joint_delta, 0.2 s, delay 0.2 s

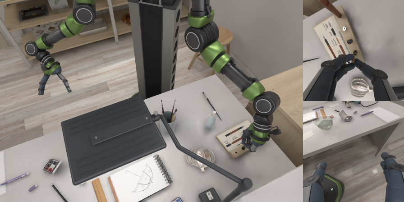R joints 58 1 65 43 -110 -14, 380 -369 94, 66 35 -67, 45 -89 -3, 126, tips 0 -75 146, 12 74 147, -12 74 147. L joints 61 6 74 25 -57 131, 318 590 91, -12 -5 -99, 93 35 -13, 0, tips 0 8 145, 12 -8 147, -12 -3 146. Torso joints 797. Base. Camera 829 384 922, -55 -25 -80, -38 93 -3

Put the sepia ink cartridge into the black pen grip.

L501504486503509494500t500495498i500508497m500502499 B500500500
